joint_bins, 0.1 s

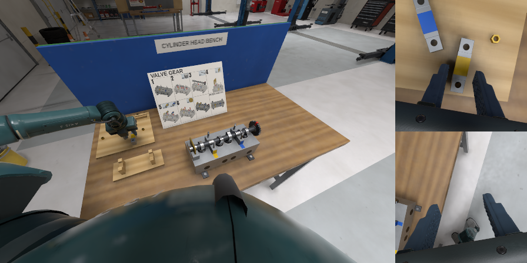R joints 77 80 -40 117 -93 115 62, 376 -418 389, 28 -15 -95, -51 -86 -1, 58. L joints 66 72 -89 102 -121 62 68, 463 415 69, 29 15 -94, 47 -88 0, 34. Torso joints 461. Base. Head 10 49. Camera 106 14 567, 65 12 -75, 18 -98 0

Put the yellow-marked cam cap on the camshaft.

128 128 128 128 128 128 128 136 124 126 129 126 125 125 129 79 128 128 128 128 128 128
